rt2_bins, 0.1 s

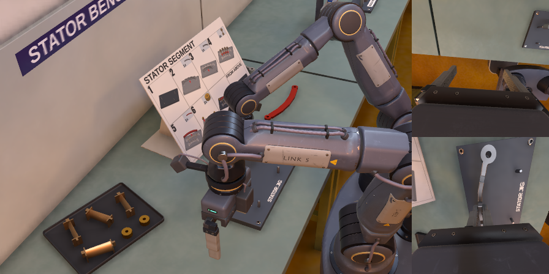R 439 40 77, 6 0 -100, -100 0 -6, 9. L 283 417 286, 0 0 -100, 0 -100 0, 110. Base. Camera -8 985 1039, 38 -67 -64, -89 -45 -6

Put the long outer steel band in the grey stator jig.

0 128 128 127 128 128 128 255 128 128 128 128 128 128 0 128 128 128
